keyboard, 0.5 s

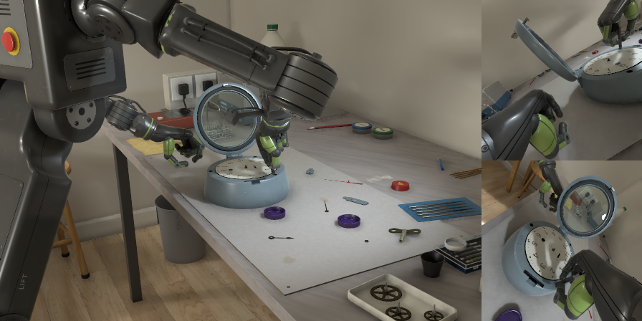R 54 477 1306, 16 99 2, -28 3 96, 0, tips 18 35 106, 19 53 108, 6 44 64, -10 41 58, -21 41 52. L -151 529 1493, 36 93 -8, -88 31 -37, 3, tips 17 -34 107, 18 -60 107, 6 -43 74, -10 -40 66, -21 -39 59. Base. Camera 554, -1 33 94, 100 4 0

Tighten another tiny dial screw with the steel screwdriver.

R> d5 r11 w1 k1 j9 thumb 0 2 -1 index 0 -1 0 middle 0 0 -1 ring 1 1 -1 little 0 0 -1
